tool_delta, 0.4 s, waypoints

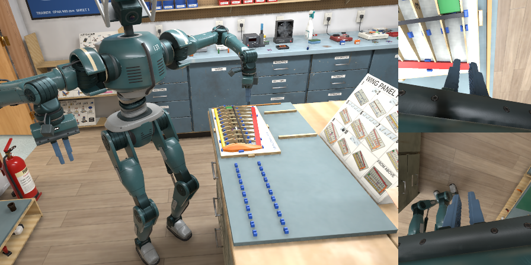R -417 442 673, 1 100 -1, -84 1 -54, 14. L 211 551 1294, 0 100 0, 29 0 96, 17. Base. Camera 637, -3 49 87, 100 6 0

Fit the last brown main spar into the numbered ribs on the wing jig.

R500500500 L499546509500500469500 B500500500
